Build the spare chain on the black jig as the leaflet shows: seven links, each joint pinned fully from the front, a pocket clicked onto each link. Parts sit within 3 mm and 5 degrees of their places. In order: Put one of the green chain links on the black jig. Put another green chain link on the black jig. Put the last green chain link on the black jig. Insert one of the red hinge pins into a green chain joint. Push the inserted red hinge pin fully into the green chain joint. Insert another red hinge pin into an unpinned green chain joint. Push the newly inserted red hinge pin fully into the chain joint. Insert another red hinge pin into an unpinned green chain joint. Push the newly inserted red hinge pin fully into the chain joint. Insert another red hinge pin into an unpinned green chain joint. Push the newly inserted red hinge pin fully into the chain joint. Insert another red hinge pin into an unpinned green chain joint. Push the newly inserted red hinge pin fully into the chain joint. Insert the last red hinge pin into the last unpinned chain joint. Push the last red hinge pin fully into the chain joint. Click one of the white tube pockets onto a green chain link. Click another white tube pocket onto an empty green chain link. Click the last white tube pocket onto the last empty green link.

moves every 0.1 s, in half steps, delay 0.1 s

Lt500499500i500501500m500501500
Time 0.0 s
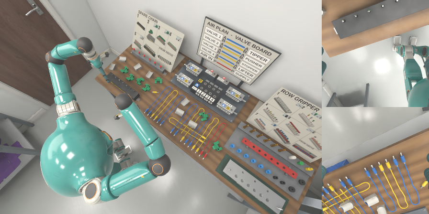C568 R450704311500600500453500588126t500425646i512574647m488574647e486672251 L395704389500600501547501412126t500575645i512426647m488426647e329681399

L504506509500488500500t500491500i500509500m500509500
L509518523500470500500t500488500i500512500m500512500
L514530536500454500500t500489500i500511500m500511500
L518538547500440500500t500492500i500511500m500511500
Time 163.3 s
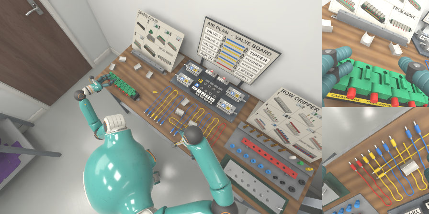C568 R519704276500600500465500594126t500425646i512574647m488574647e546672211 L401731397569529566572470437065t500542645i512459647m488459647e375768309

L596498546508512539500e494480574
L596498546508514539500e494472583
L596498546508516539500e496466589
L597498544508518539500e499458594
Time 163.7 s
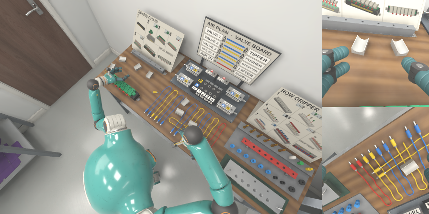C568 R519704276500600500465500594126t500425646i512574647m488574647e546672211 L423731407564545562570496429068t500543645i512458647m488458647e374762328

L598498536508520539500e505448597
L602498529507522541500e511440599
L605498517505526540500e517432598
L605498505505528542500e528424596
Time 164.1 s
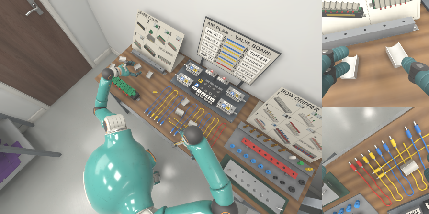C568 R519704276500600500465500594126t500425646i512574647m488574647e546672211 L445731415558561554555520419068t500543645i512458647m488458647e376749350

L605498491505530542500e539418593
L604496476503534542500e546414586
L601498461501534539500
L593498449502534537500
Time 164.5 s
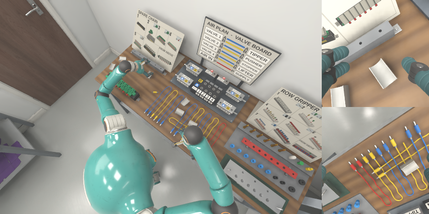C568 R519704276500600500465500594126t500425646i512574647m488574647e546672211 L468731412547577543525536410068t500543645i512458647m488458647e386729369

L588498438500534535500
L581498430497534532500
L578498425495536530500
L574498426496536528500
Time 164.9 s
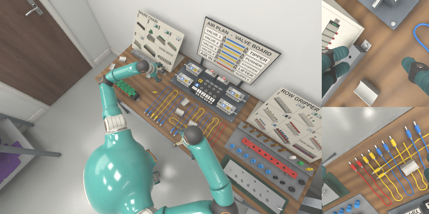C568 R519704276500600500465500594126t500425646i512574647m488574647e546672211 L487731397534588533491538408068t500543645i512458647m488458647e401707380

L564498434495530523500
L554500442494526519500
L548500449492526517500
L551502448492526517500e568352454
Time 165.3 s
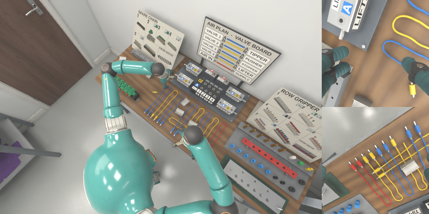C568 R519704276500600500465500594126t500425646i512574647m488574647e546672211 L501731383523594524465531412068t500543645i512458647m488458647e415676378

L560504442490528516500e590388448
L571516430488534518500e608420448
L575520429488536518500e616450450
L571534430488536518500e609486463
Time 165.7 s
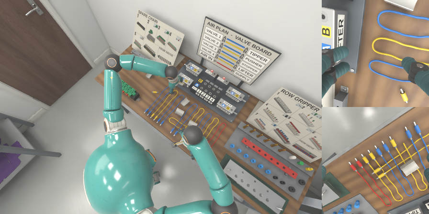C568 R519704276500600500465500594126t500425646i512574647m488574647e546672211 L514734370513598513442518421068t500543645i512458647m488458647e438656366

L564550436489532514500e597520481
L545556455490522510500e568538497
L521554478493512505500e536536506
L508538494e512526509
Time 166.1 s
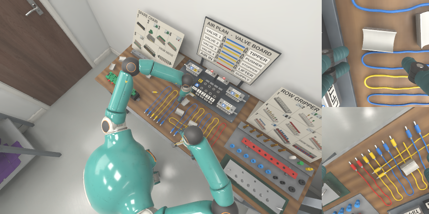C568 R519704276500600500465500594126t500425646i512574647m488574647e546672211 L526745357503600504425505434068t500543645i512458647m488458647e454662364

hold
L500500502500500498500
hold
hold
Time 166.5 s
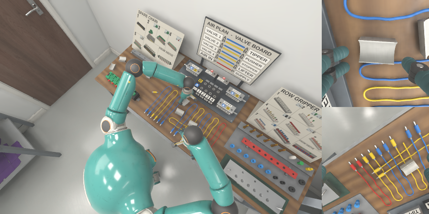C568 R519704276500600500465500594126t500425646i512574647m488574647e546672211 L526748357504600503425505434068t500543645i512458647m488458647e454664365

L500510498
L501528494e507518506
L501538494e508524508
L500536498
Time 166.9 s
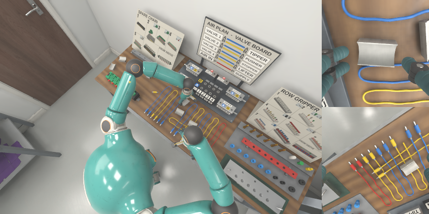C568 R519704276500600500465500594126t500425646i512574647m488574647e546673211 L527752356504600503425505434068t500543645i512458647m488458647e456667365

L500524500
hold
hold
L500500500t500499500i500501500m500501500
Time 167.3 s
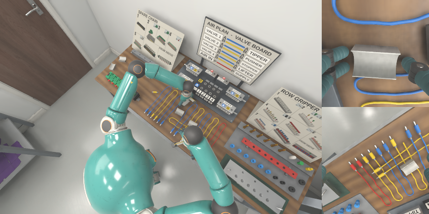C568 R519704276500600500465500594126t500425646i512574647m488574647e546672211 L527757356504600503425505434068t500543645i512458647m488458647e457668365

L500502500t500495500i500505500m500505500
hold
L500502500t500495500i500505500m500505500
Lt500495500i500505500m500505500
L502502500t500495500i500505500m500505500
